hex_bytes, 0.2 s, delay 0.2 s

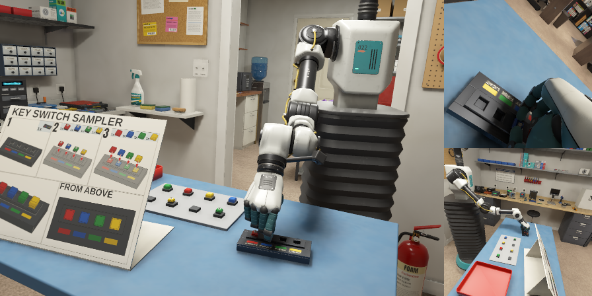R 117 360 684, 0 100 0, -28 1 -96, 3, tips 18 33 106, 18 58 107, 7 45 63, -10 43 56, -22 42 51. Base. Camera 1234, 1 23 97, 100 -4 0

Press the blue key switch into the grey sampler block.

8087F7830800800800FFF8028377E480D7C57E3800800800800800800800800800800800800
